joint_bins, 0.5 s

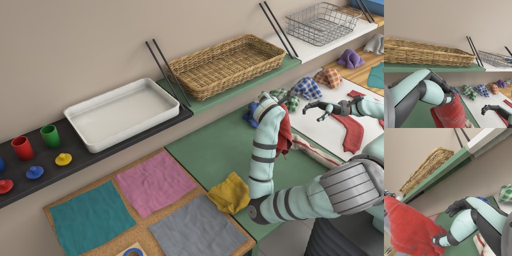R joints 7 52 -16 120 107 -26 39, 434 -150 211, 1 99 -17, 100 -1 0, 54, tips 13 6 104, 18 73 105, 4 73 105. L joints 39 16 -7 130 75 -104 101, 462 35 343, 3 -84 -54, -100 -1 -5, 0, tips 12 -35 104, 19 -40 105, 4 -37 103. Torso joints 238. Base. Camera -145 796 1028, 64 -42 -65, -58 -81 -4

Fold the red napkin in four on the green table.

128 128 128 128 128 128 128 173 128 128 128 128 128 128 128 128 128 149 137 154 135 168 121 170 0 128 128 128 128 128 128 128 128 128 128 128 128 128
